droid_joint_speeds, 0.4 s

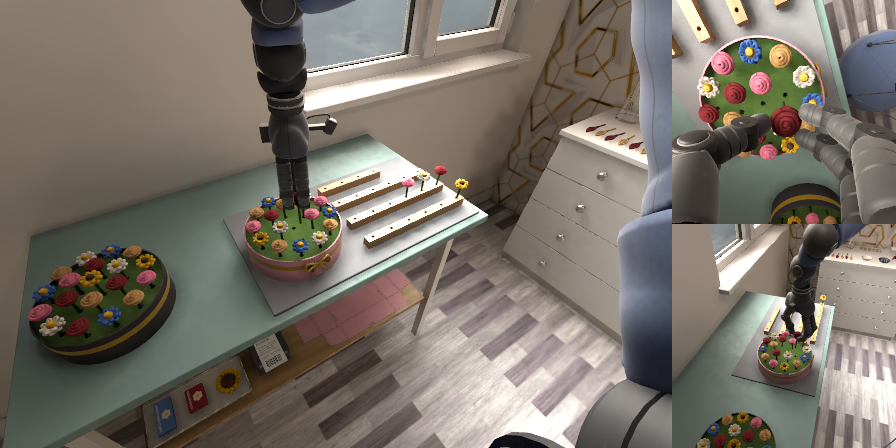R joints 129 29 -118 118 -68 25 6, 655 -103 203, 1 -1 -100, -98 18 -1, 26, tips 0 -25 176, 15 25 178, -15 23 178. Torso joints 574. Base. Camera 135 -28 596, 70 -22 -68, -30 -96 0

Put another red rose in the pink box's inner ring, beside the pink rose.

[-0.02, -0.01, 0.00, 0.01, 0.01, -0.02, 0.01, 0.93, 0.000, 0.000, 0.000, 0.000, 0.000, 0.000, 0.000, 0.000, 0.000, 0.000, 0.000, 0.000, 0.000]
